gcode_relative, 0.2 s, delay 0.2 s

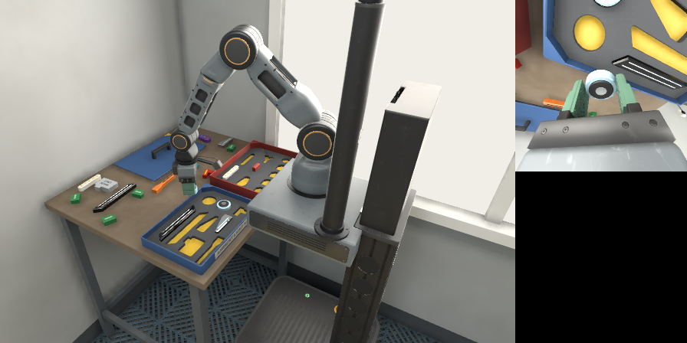R 448 122 905, 0 1 -100, -57 82 1, 46. Base. Camera -226 857 1606, 41 -73 -55, -87 -50 1

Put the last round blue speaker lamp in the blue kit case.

G91 G1 X-12.1 Y-10.1 Z-6.9 A0.1 B0.2 C-1.1 S36.3
